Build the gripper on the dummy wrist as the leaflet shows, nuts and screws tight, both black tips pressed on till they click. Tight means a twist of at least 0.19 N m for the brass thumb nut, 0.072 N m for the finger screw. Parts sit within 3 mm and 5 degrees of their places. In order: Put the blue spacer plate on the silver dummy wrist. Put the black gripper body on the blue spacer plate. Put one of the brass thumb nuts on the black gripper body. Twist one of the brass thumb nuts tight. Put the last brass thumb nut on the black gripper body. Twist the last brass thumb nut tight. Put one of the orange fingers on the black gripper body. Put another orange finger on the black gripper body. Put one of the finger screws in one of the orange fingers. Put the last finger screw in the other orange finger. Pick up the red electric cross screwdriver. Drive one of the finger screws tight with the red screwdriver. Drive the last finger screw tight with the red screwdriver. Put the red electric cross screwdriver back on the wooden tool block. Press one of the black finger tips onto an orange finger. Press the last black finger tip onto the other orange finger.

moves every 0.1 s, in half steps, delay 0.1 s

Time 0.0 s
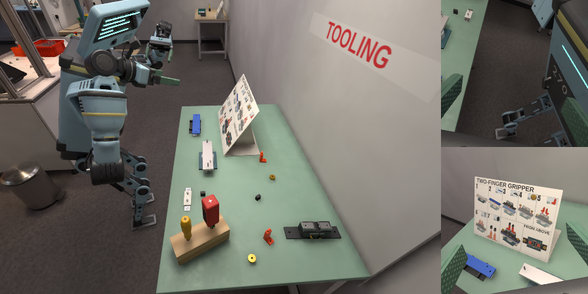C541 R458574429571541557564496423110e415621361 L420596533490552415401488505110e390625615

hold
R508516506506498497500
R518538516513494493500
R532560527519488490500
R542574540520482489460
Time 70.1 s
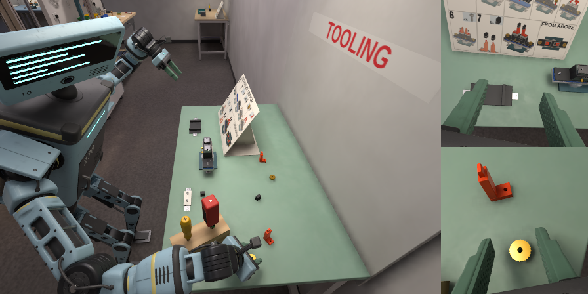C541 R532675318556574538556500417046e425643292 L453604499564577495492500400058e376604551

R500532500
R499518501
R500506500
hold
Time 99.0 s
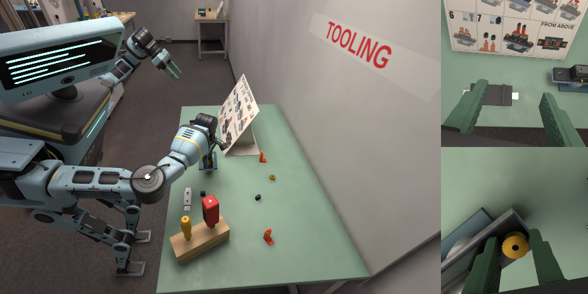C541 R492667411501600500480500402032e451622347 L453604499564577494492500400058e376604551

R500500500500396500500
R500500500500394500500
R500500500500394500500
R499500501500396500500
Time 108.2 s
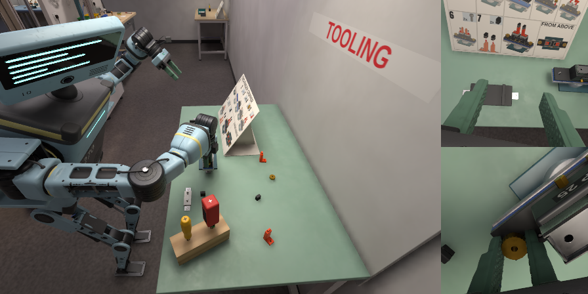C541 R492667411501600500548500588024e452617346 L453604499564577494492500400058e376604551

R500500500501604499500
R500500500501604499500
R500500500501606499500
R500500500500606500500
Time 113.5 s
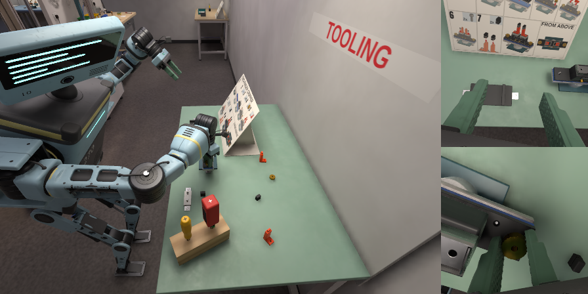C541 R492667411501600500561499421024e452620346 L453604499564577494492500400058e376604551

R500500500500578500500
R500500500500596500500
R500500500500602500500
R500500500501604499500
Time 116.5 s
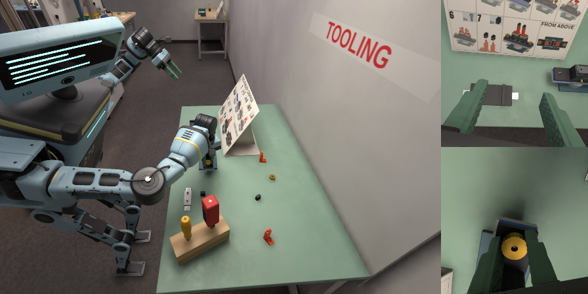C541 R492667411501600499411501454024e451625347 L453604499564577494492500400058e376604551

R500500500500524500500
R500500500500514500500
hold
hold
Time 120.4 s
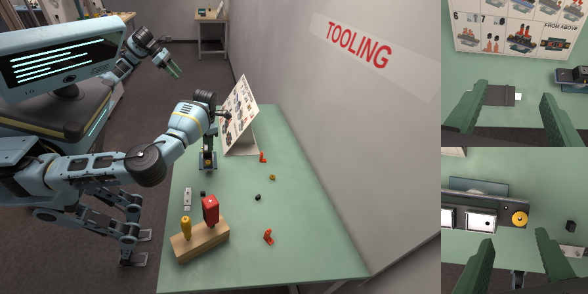C541 R492643415502600500540499408045e454604351 L453603503564577495493500400058e375604554

B508524509
B509528510
B510531511
B511533512
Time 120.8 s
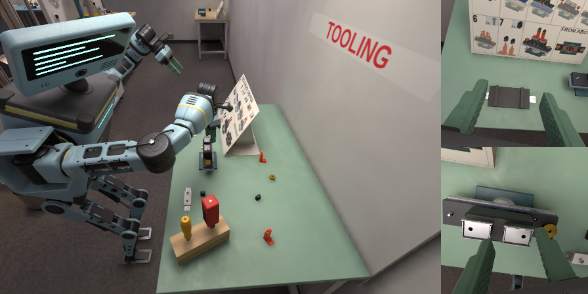C541 R495643429502600500542499409045e458604364 L453603516564577497495500400058e374604565

B512534513
B513536513
B513537513
B513537514
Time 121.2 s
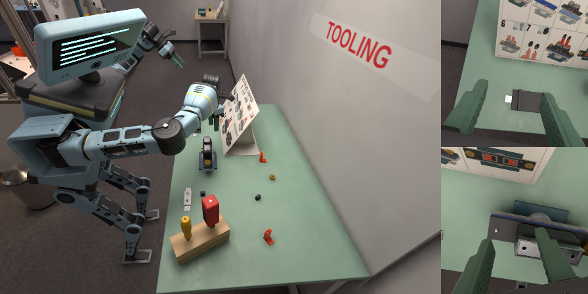C541 R498643454502600500546499411045e465604389 L453603538564577500500500400058e372604586

B512537514
B512536513
B512534512
B511532512
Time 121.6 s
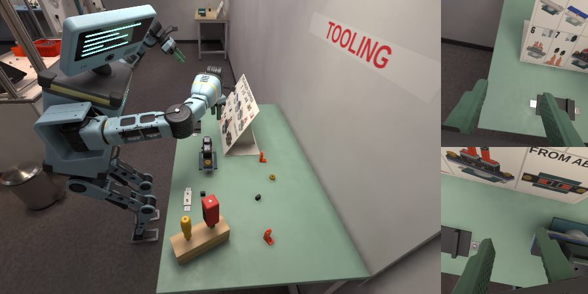C541 R500643476502600500550499413045e470604410 L451604559564577502504500400058e368604603

R501500499 B510530511
B509528510
B508524509
B507520507
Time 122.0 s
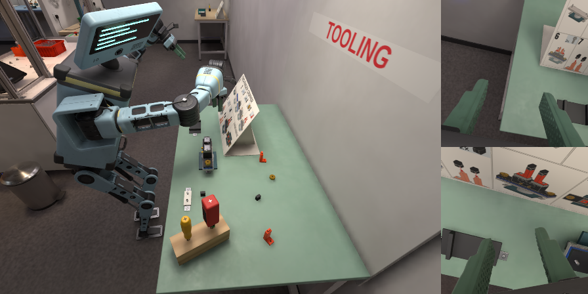C541 R501643493502600500552499415045e472604423 L450604574564577504507500400058e366604614

B506516506
B504511504
B502507503
hold
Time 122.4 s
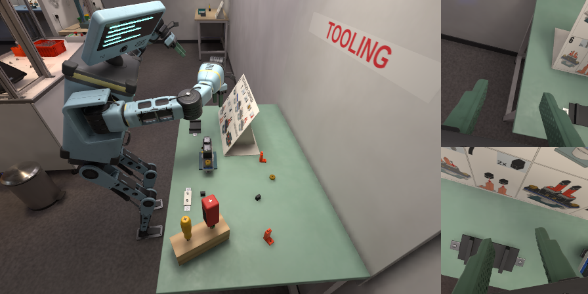C541 R502643503502600500554499416045e474604433 L449604584564577505509499400058e364604621

hold
hold
hold
hold
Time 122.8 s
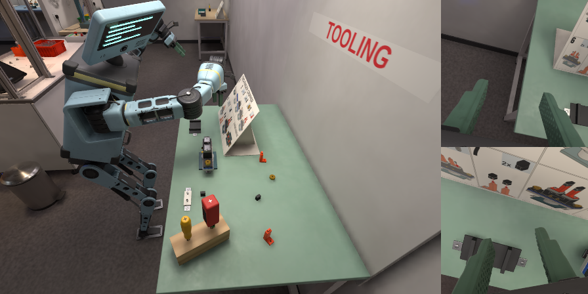C541 R502643504502600500554499416045e474604434 L449604584564577505509500400058e364604622

hold
R506500472501504496500
R514498439506506492500
R517498414509508489500
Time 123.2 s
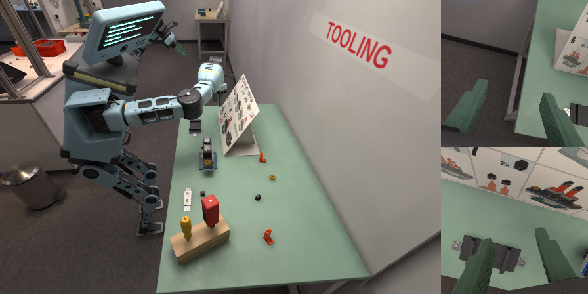C541 R503643500504600501552499415045e475605426 L449604585564577505509499400058e364604622

R519500401507510487500
R523500397507512485500
R525500399507514485500
R526504397509514483500
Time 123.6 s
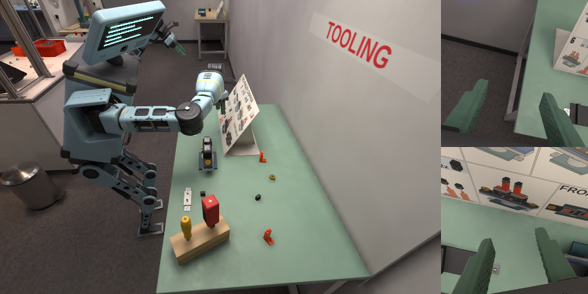C541 R507643478515599507545499411045e475607402 L449604584564577505509500400058e364604622

R527506396509514483500
R530506399507514482500
R534510400507516479500
R539514402507516479500
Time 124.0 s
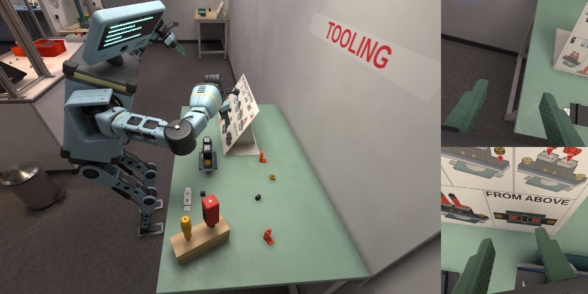C541 R513644459528596510536500407045e470610384 L449604584564577505509500400058e364604622

R541516402507516479500
R550518405506516477500e453510431
R554524409505516479500e456508443
R561528416505514479500
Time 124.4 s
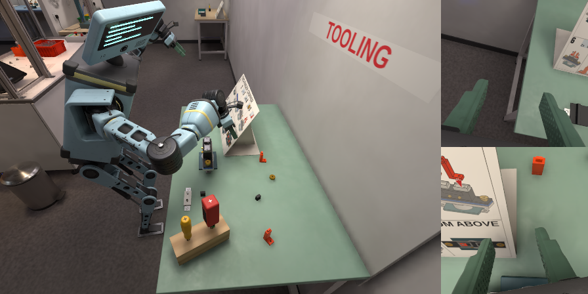C541 R522647437544589511525500403045e459613366 L449604584564577505509500400058e364604622

R568534421503514480500
R574538426502512482500
R576538435503512483500
R580542442503510486500
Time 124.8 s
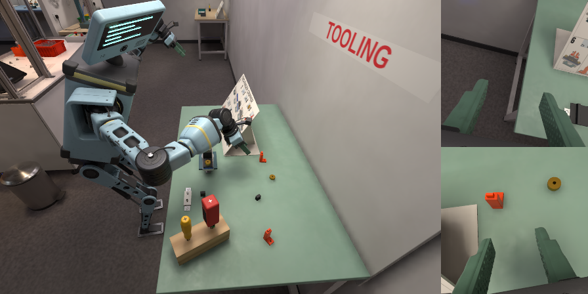C541 R539655418559580508513500401045e453618359 L449604584564577505509500400058e364604622

R583544451500508489500
R581544458499506490500
R576540466500506492500e523514530
R560532476502504493500
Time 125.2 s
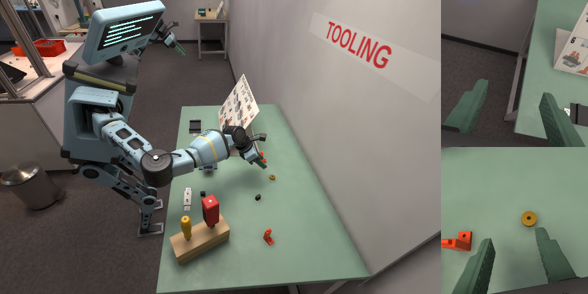C541 R555664408565575505508500400045e455621363 L449604584564577505509500400058e364604622

R543520484
R523512492
hold
hold
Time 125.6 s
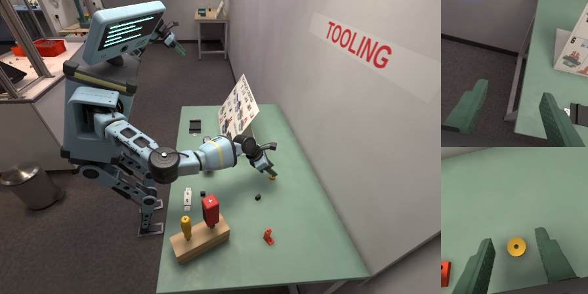C541 R565669403568573504506500400045e459623368 L449604584564577505509500400058e364604622

hold
R507520504499502499500
R513540507
R511546509
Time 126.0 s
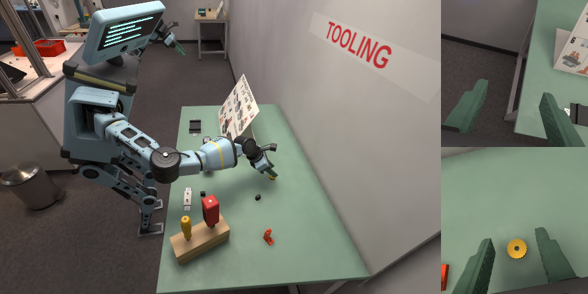C541 R566672404568573503505500400045e459624368 L449604584564577505509500400058e364604622

R507542504
R503538500
R500532500
R500518500
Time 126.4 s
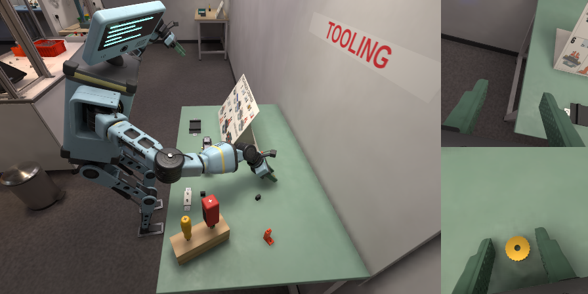C541 R567681405568573503505500400045e461628372 L449604584564577505509500400058e364604622

hold
hold
R500502500500500500460
R500502500500500500460
R501502499500502500460
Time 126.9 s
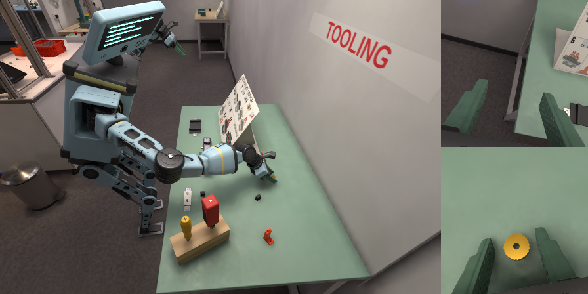C541 R567682405569573504506500400040e461629372 L449604584564577505509500400058e364604622

hold
hold
hold
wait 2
R500478500
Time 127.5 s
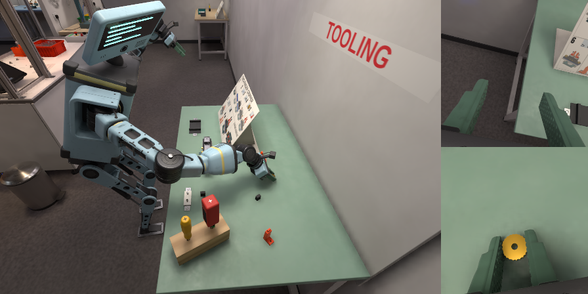C541 R567682405569573503505500400024e461629372 L449604584564577505509500400058e364604622

R496454501499500501500
R480440511499502504500
R459442520497504508500
R441442529496506513500e492466480
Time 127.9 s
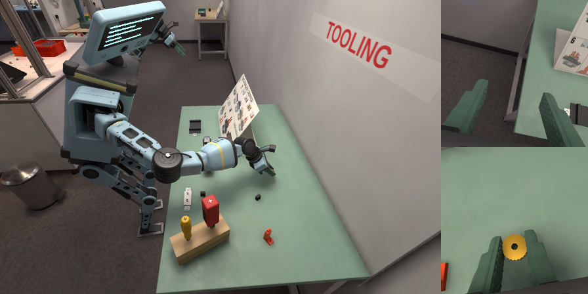C541 R564673406567574502504499400024e460626370 L449604584564577505509500400058e364604622

R429442535497508514500e495464483
R423444541497512514500
R421448545497512517500
R421448548498514516500
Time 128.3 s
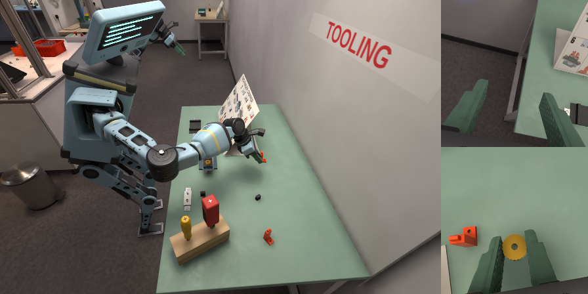C541 R548660414559581495497496400024e458619366 L449604584564577505509500400058e364604622

R420452549498516516500
R420458552498518513500
R420460558500518511500
R418468559501520510500
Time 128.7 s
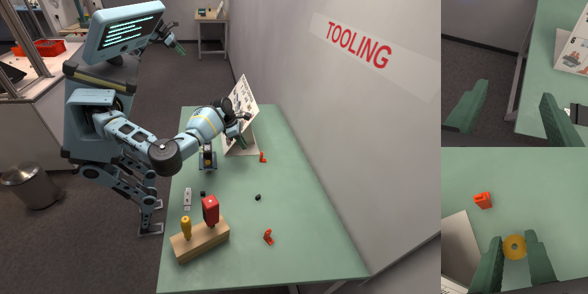C541 R530651425550586488485495401024e461615368 L449604584564577505509500400058e364604622

R418472562503520509500e523484536
R418482565503522506500e525484540
R420488566503522503500e526472544
R420500566503520497500e525460546
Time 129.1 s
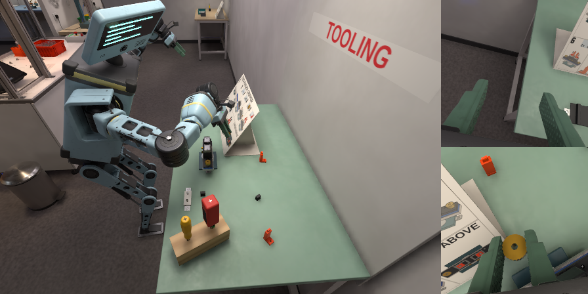C541 R512645438543588482470496405024e465612376 L449604584564577505509500400058e364604622

R418506565502520493500e523450550
R418518559499518487500e523450561
R420528552496514482500e521448568
R427536540493508479500e518454574
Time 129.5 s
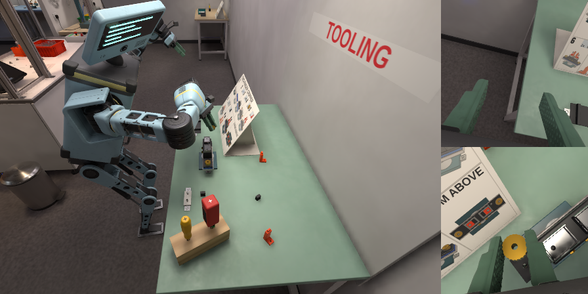C541 R492649453549583475456499410024e471600391 L449604584564577505509500400058e364604622

R436534529492502480500e514462575
R453530518492500483500e510470565
R467522509493498487500e505476554
R482512504496498493500e502486528
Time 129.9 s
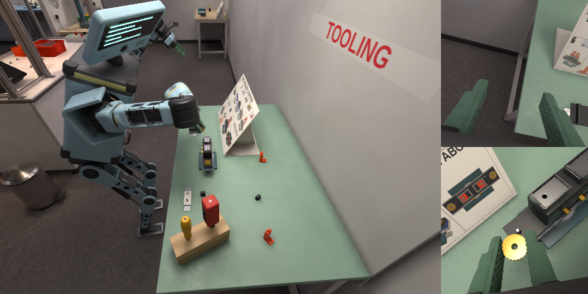C541 R482655457559575470455500411024e473594403 L449604584564577505509500400058e364604622

hold
hold
hold
R516506493e496488496
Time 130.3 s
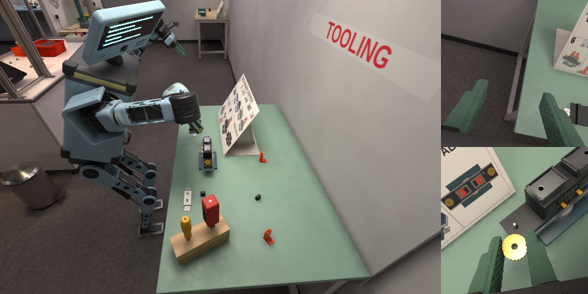C541 R481656457561573470456500410024e474592407 L449604584564577505509500400058e364604622

R531512484500500497500e495478489
R537516481e495488483
R536518482500500497500
R524520488
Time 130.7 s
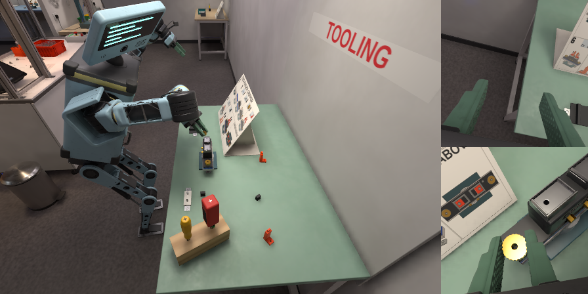C541 R488660454562572470456500410024e473590403 L449604584564577505509500400058e364604622

R510520493
R501514499
R501506501
hold
